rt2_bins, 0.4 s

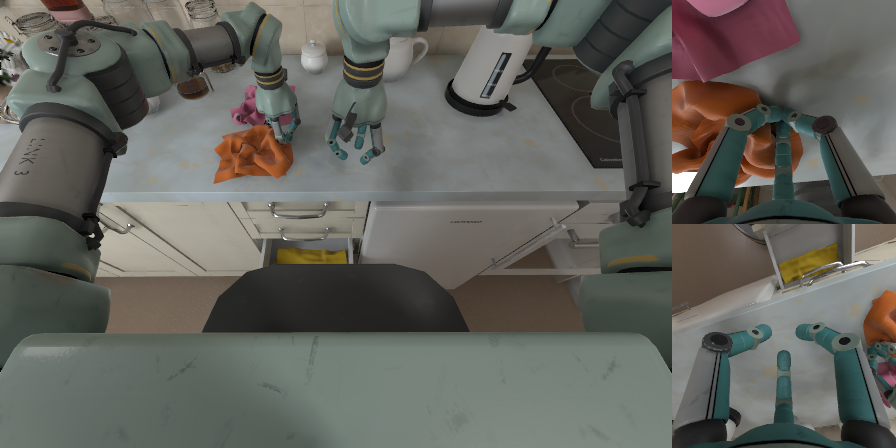R 475 -41 1020, 0 0 -100, 74 67 0, 32, tips 0 -25 146, 21 12 147, -21 12 147. L 628 134 925, 1 -3 -100, 41 -91 4, 0, tips 0 5 147, 8 -5 146, -5 -4 146. Base. Head 0 60. Camera 93 0 1386, 50 0 -87, 0 -100 0

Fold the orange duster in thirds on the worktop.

0 128 128 128 128 128 128 196 128 128 128 128 128 128 128 128 128 129 128 135 132 129 128 165 128 128 128 128 128 128 128 128 128 128 128 128 128 128
